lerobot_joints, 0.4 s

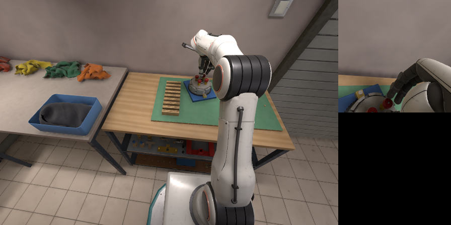R joints -6 33 76 -51 55 49, 807 -5 915, 2 -2 -100, 79 -61 3, 24, tips 21 44 177, 34 89 178, 9 88 178, -14 57 93, -30 56 85. Torso joints 406. Base. Head 5 52. Camera 18 163 1465, 61 5 -79, 9 -100 0
{"j1.pos": -6.0, "j2.pos": 32.9, "j3.pos": 76.4, "j4.pos": -51.1, "j5.pos": 55.0, "j6.pos": 48.7, "grip.pos": 17, "thumb_x.pos": 21.0, "thumb_y.pos": 43.6, "thumb_z.pos": 177.0, "index_x.pos": 33.6, "index_y.pos": 89.0, "index_z.pos": 178.1, "middle_x.pos": 8.7, "middle_y.pos": 88.4, "middle_z.pos": 178.0, "ring_x.pos": -14.0, "ring_y.pos": 57.4, "ring_z.pos": 93.5, "little_x.pos": -30.1, "little_y.pos": 55.5, "little_z.pos": 84.6, "t1.pos": 405.8, "forward.pos": 0.0, "left.pos": 0.0, "turn_left.pos": 0.0, "pan.pos": 5.0, "tilt.pos": 51.9}

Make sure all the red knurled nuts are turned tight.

{"j1.pos": -5.9, "j2.pos": 24.2, "j3.pos": 89.0, "j4.pos": -45.6, "j5.pos": 44.5, "j6.pos": 43.4, "grip.pos": 17, "thumb_x.pos": 21.0, "thumb_y.pos": 43.9, "thumb_z.pos": 176.9, "index_x.pos": 33.6, "index_y.pos": 89.2, "index_z.pos": 178.1, "middle_x.pos": 8.8, "middle_y.pos": 88.3, "middle_z.pos": 178.0, "ring_x.pos": -14.2, "ring_y.pos": 57.5, "ring_z.pos": 93.1, "little_x.pos": -29.7, "little_y.pos": 55.5, "little_z.pos": 84.6, "t1.pos": 405.8, "forward.pos": 0.0, "left.pos": 0.0, "turn_left.pos": 0.0, "pan.pos": 4.8, "tilt.pos": 51.9}
